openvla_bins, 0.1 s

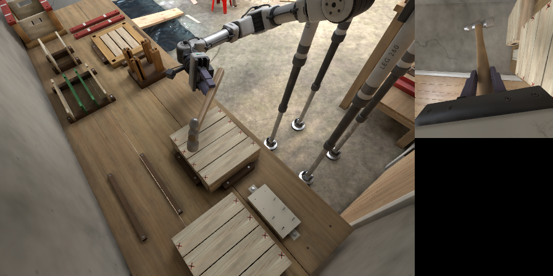R 7 -140 675, 37 71 -60, -12 68 73, 29. Base. Camera 686, -7 -54 -84

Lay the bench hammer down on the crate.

128 127 129 126 115 131 1 128 128 128
